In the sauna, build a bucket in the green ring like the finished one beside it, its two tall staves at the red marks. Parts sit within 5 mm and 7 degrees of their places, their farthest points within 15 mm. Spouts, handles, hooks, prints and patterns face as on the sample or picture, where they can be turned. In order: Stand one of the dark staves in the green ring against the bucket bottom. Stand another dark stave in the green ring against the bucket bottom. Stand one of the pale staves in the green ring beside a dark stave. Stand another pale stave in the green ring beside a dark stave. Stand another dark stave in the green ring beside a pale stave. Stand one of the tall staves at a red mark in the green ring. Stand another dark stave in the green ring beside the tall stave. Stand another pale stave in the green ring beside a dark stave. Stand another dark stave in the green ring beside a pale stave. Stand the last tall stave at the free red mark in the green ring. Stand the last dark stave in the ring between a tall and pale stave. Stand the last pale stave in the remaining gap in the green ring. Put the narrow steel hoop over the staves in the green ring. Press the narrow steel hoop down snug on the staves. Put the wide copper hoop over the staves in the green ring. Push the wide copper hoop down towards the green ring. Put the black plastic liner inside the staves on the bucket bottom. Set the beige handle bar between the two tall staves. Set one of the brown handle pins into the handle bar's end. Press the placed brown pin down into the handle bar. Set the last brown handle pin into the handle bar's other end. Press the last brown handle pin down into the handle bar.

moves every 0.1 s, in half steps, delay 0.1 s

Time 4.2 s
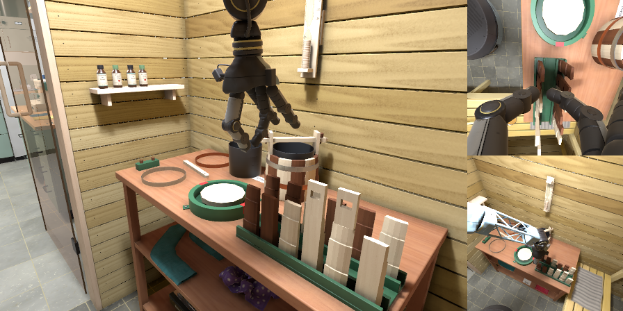C518 R510541401506600506572491569005t500481674i530622660m500509674r470622660e417397389

Rt500497502
Rm500504501
Ri500504496r500504496
hold
hold
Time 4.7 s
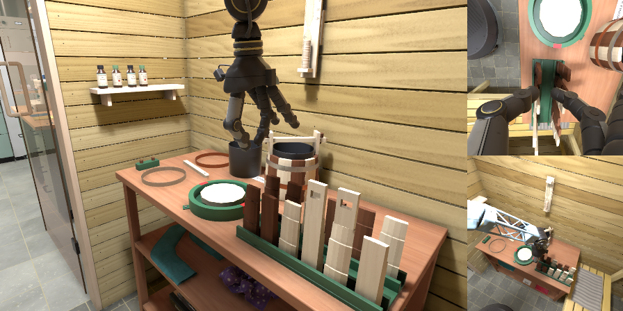C518 R510541402506600506572492569018t500478676i530622659m500519678r470622659e417397392

Ri500504496r500504496
Ri500503497r500503497
R500498500e494506497
Re489512494
Re485518494
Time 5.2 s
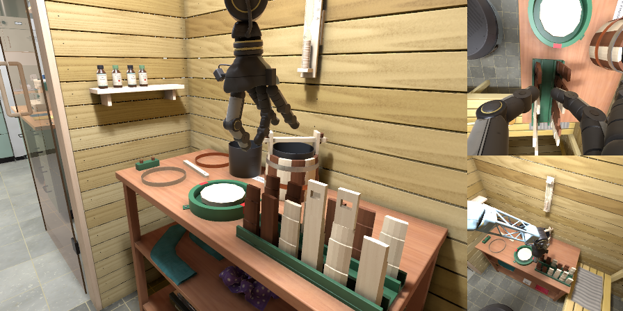C518 R510541402506600506572491569018t500478676i530621660m500519678r470621660e417398392

Ri500503497r500503497e483520494
Re481524491
Re483524492
Ri500503497r500503497e485524492
R500500500e487520492
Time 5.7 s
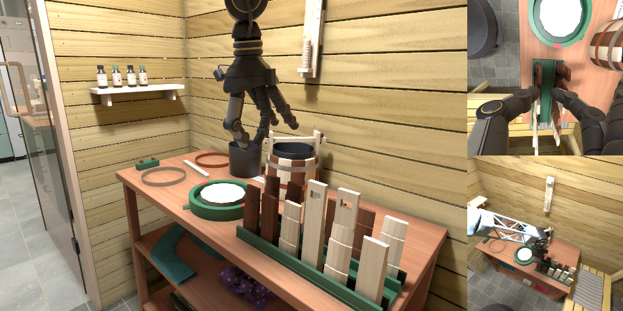C518 R510540402506600506572491569018t500478676i530620662m500519678r470620662e413403390

Ri500503497r500503497e491518495
Ri500503497r500503497
Ri500506494r500503497
Rr500503497
hold
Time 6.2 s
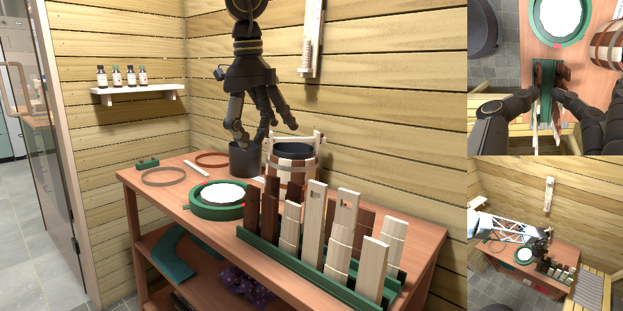C518 R510540402506600506572491569018t500478676i530618663m500519678r470616664e411406389

Rr500505496
Rr500506495
R500504498r500505496
R504518488500502500500r500505496
R505536480r500505496
R504556482500502500500r500505496
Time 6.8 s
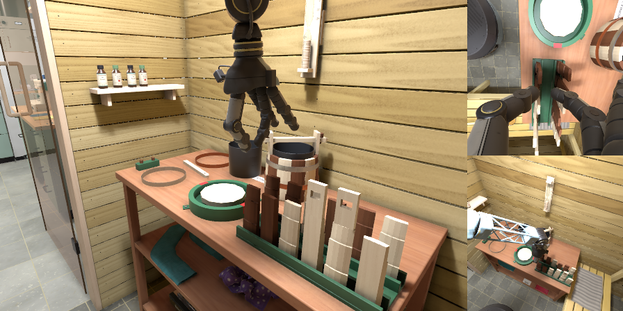C518 R510542401506600506573491568018t500478676i530619662m500519678r470620661e411407389

R501568490
R500572498
R500572500
R500568500r500502498
R498564500
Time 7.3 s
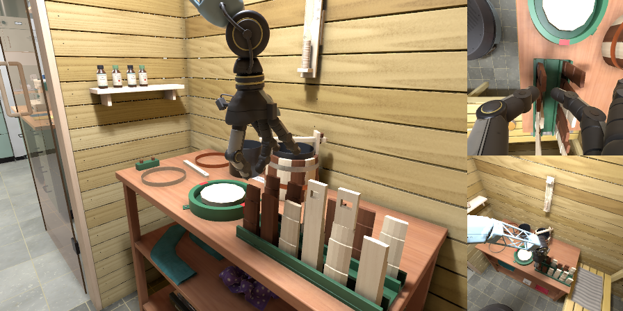C518 R511558399506600506573492568018t500478676i530619662m500519678r470623659e420413391

R500552500
R500540500r500503497
R498520500
hold
R500498500
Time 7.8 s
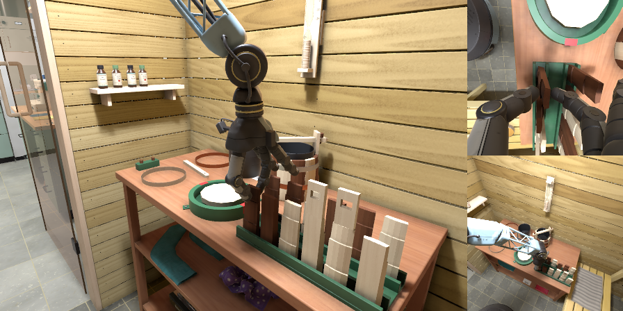C518 R511571399506600506573492568018t500478676i530619662m500519678r470623659e426419393

R500500500
Rt500502500m500498500r500502498
Rt500505500m500495500
hold
Rt500505500m500495500
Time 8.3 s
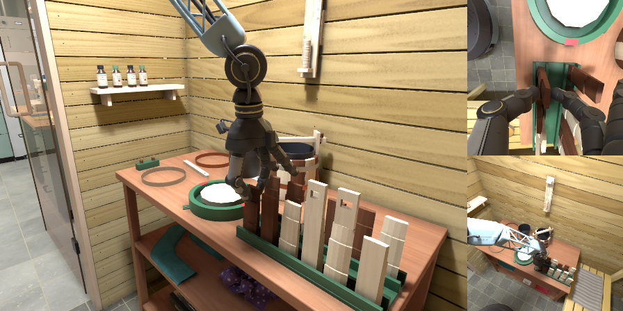C518 R511571399506600506573491568015t500480676i530619662m500518678r470622660e426419393

Rt500505500m500495500
Rt500501499m500498499
Rt500505498i500504497m500490496r500501499
Rt500510495i500500499m500482491r500497502
R500494500t500514494i500495504m500479490r500494505
